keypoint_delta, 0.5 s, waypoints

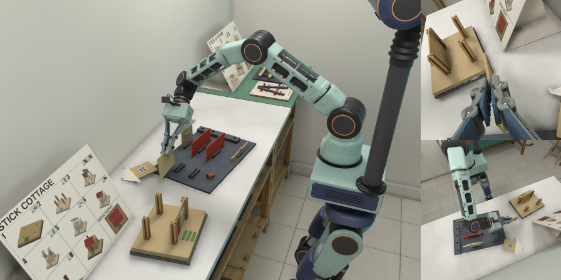R -159 858 1313, -26 64 -73, -92 8 39, 3. Base. Camera 1023, 0 53 85, 100 0 0

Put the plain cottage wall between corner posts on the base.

R480438368509502499516499491 B500500500
